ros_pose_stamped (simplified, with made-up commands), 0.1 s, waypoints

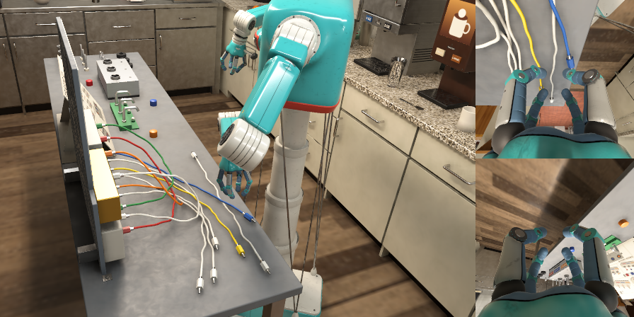R 305 -331 244, 22 -10 -97, 92 35 17, 38, tips 0 -25 123, 26 0 123, 0 26 123, -26 0 123. L 138 325 102, -17 20 -97, -14 -97 -18, 37, tips 0 25 124, 26 0 123, 0 -25 123, -25 0 123. Base. Camera -42 1386 881, 14 -84 -52, -98 -21 6
right_pose: {position: {x: 0.3051, y: -0.3313, z: 0.2439}, orientation: {x: 0.570, y: 0.813, z: 0.021, w: 0.119}}
right_gripper: {position: 0.0376}
right_thumb: {thumb_x: 0.0000, thumb_y: -0.0253, thumb_z: 0.1232}
right_index: {index_x: 0.0256, index_y: 0.0000, index_z: 0.1233}
right_middle: {middle_x: 0.0000, middle_y: 0.0256, middle_z: 0.1232}
right_ring: {ring_x: -0.0255, ring_y: 0.0000, ring_z: 0.1230}
left_pose: {position: {x: 0.1379, y: 0.3246, z: 0.1017}, orientation: {x: -0.989, y: 0.061, z: 0.090, w: 0.096}}
left_gripper: {position: 0.0371}
left_thumb: {thumb_x: 0.0000, thumb_y: 0.0253, thumb_z: 0.1235}
left_index: {index_x: 0.0257, index_y: 0.0000, index_z: 0.1235}
left_middle: {middle_x: 0.0000, middle_y: -0.0252, middle_z: 0.1233}
left_ring: {ring_x: -0.0254, ring_y: 0.0000, ring_z: 0.1233}
base: {forward: 0.0000, left: 0.0000, turn_left: 0.000}

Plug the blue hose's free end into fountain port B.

right_pose: {position: {x: 0.3053, y: -0.3315, z: 0.2437}, orientation: {x: 0.570, y: 0.813, z: 0.021, w: 0.119}}
right_gripper: {position: 0.0381}
right_thumb: {thumb_x: 0.0000, thumb_y: -0.0258, thumb_z: 0.1233}
right_index: {index_x: 0.0258, index_y: 0.0000, index_z: 0.1234}
right_middle: {middle_x: 0.0000, middle_y: 0.0260, middle_z: 0.1236}
right_ring: {ring_x: -0.0254, ring_y: 0.0000, ring_z: 0.1231}
left_pose: {position: {x: 0.1145, y: 0.3146, z: 0.0867}, orientation: {x: -0.992, y: -0.009, z: 0.092, w: 0.090}}
left_gripper: {position: 0.0378}
left_thumb: {thumb_x: 0.0000, thumb_y: 0.0259, thumb_z: 0.1236}
left_index: {index_x: 0.0264, index_y: 0.0000, index_z: 0.1237}
left_middle: {middle_x: 0.0000, middle_y: -0.0251, middle_z: 0.1234}
left_ring: {ring_x: -0.0253, ring_y: 0.0000, ring_z: 0.1233}
base: {forward: -0.0007, left: 0.0000, turn_left: 0.000}
